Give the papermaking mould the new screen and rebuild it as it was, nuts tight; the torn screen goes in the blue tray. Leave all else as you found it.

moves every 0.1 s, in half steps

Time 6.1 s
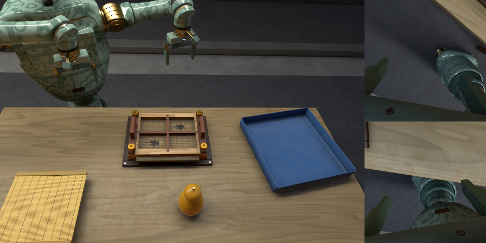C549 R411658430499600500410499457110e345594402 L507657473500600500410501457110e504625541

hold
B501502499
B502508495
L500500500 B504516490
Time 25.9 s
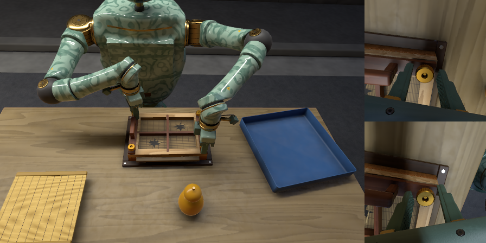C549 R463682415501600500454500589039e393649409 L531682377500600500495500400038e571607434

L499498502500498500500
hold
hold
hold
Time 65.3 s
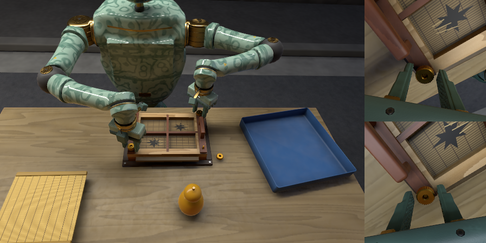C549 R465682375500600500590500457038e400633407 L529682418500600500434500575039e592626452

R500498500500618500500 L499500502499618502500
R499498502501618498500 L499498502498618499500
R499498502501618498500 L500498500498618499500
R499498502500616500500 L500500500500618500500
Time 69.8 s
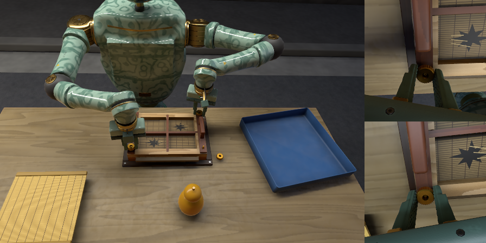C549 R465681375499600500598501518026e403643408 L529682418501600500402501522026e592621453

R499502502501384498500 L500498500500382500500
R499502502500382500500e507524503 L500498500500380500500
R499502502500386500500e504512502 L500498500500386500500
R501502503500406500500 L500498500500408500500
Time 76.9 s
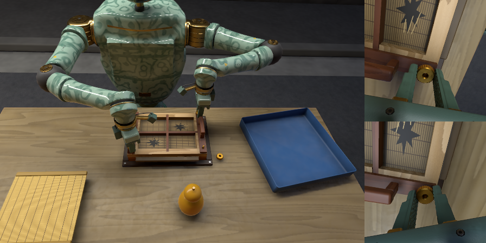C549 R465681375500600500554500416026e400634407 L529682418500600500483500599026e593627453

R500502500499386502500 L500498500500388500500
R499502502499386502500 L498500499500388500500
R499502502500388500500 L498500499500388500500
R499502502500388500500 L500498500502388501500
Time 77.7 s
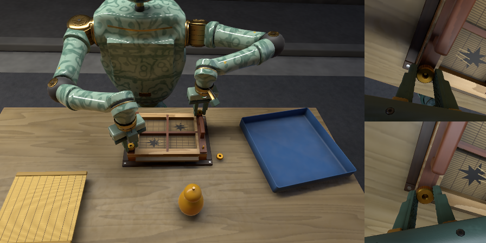C549 R466681374500600500582500557026e404647408 L529682418500600500402500479026e591619453

R499502502499390502500e502508501 L500498500500390500500
R499502502499400502500 L500498500498400499500
R499496502500430500500 L500494500500432500500
R499492502500462500500 L500488500500462500500
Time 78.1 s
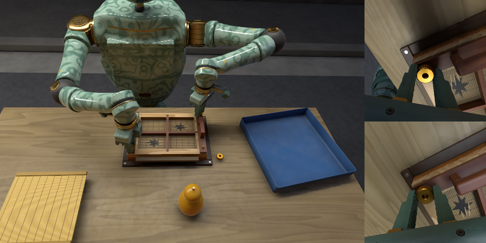C549 R466681374500600500514500599026e405649408 L529681418500600500447500415026e591615453

R499490502500484500500 L500488500500484500500
R499490502 L500490500
hold
hold
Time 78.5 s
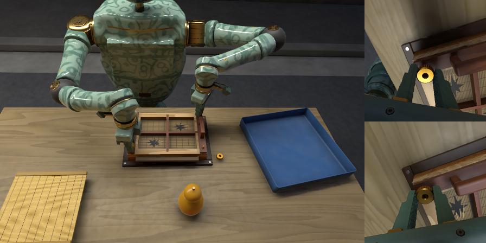C549 R466679374500600500507500600026e405648408 L529679418500600500454500411026e591614454

hold
R499496502 L499498502
L499496502
R500490500 L499492502
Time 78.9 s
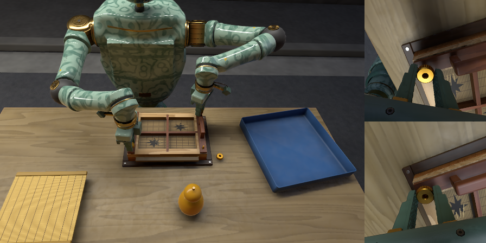C549 R466679374500600500507500600026e405648408 L529679418500600500454500411026e591614454

R500486500500502500500 L500486500500502500500
R496484500500512500500 L504484502500512500500
R489482500500528500500 L510482502500526500500
R480484500500554500500 L520486504500554500500
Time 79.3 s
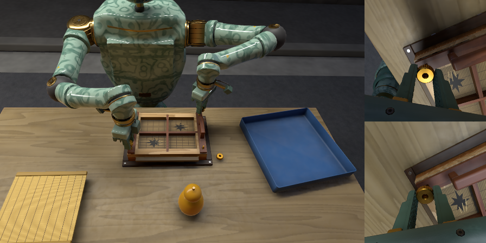C549 R464676374500600500518500598026e404644408 L530676418500600500445500417026e591613455

R470492498500580500500 L530494506500578500500
R460502496501598498500 L538502507498598499500
R454508496501610498500 L544508508498608499500
R452512495500616500500 L547514507500614500500
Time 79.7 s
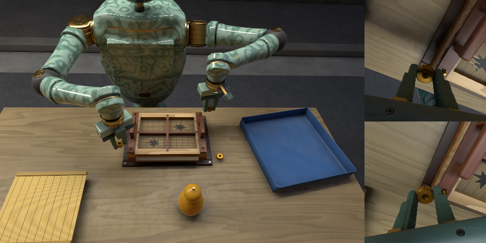C549 R455677373500600499584500554026e394638408 L540677419500600500402500482026e596620462

R456518497502616501500 L543520507500614500500
R465526496501616498500 L534528506498614499500
R475534498500616500500 L524534504498616499500
R485540500500614500500 L514540502498616499500
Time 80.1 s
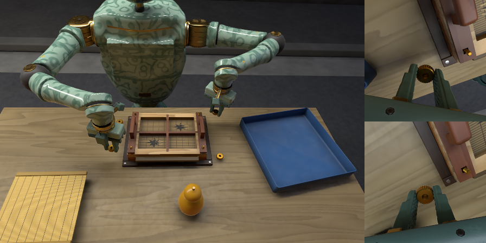C549 R448683372500600500595500469026e386635409 L546683420500600500423500564026e600628469

R492544499500614500500 L508546501498614499500e502516505
R494544500500604500500 L506546502498602499500
R496544500501590498500 L504544502498586499500
R497540501501564498500 L502538501498560499500
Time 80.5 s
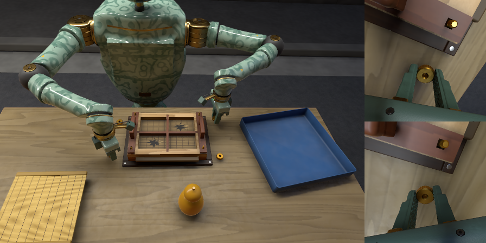C549 R447693372500600500549500413026e384635410 L548694421500600500484500599026e600632470

R497534501500538500500 L500532500500536500500
R499524502500516500500 L499524502500516500500
R501516503500504500500 L499516502
R500510500 L500508500
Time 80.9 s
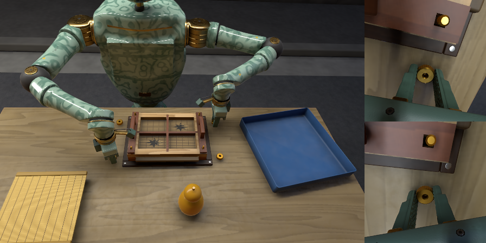C549 R447698372500600500539500408026e385637410 L548698421501600500495500600026e600634469

R500508500 L500504500
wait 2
R500506500
R500502500 L500500500
R500500500
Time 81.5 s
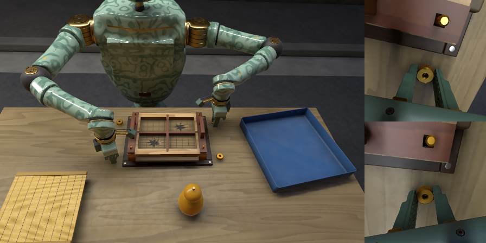C549 R447698372500600500539500408026e385637410 L548698421501600500495500600026e600634469

R500498500500500500512 L500498500499500502511
hold
hold
hold
hold
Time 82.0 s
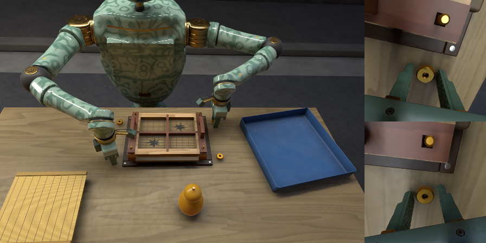C549 R447698372500600500538500408038e385637410 L548698421500600499495501600037e600634470

hold
R499490502 L500492500
R501478503500502500500 L500482500500498500500
R503458503501514498500 L497466501500490500500
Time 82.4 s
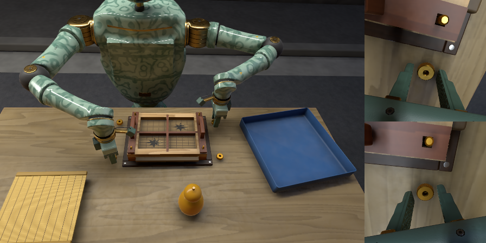C549 R447695372500600500537500407038e385636410 L548696420500600499494501600037e600633470

R504440506501528498500 L497452501499480502500
R505422509500546496500 L496434498500466504500
R509414515500560494512 L493422497500452504500
R514418523501572492500 L488420493500438506500
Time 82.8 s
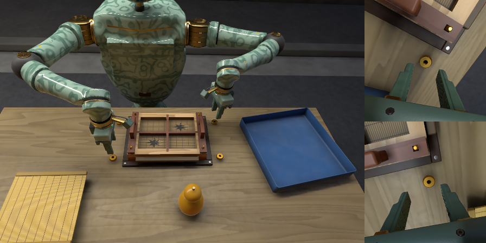C549 R449678375504600499499500400050e383624410 L546681420497600498464501593037e600629471

R519432532501578492500 L481426488497432507512
R529452545499580493500 L473442478497428507500
R537472557499580493500e501466507 L463458469496428505500e484464465
R538486564499580493500e508454512 L455476463496428505500
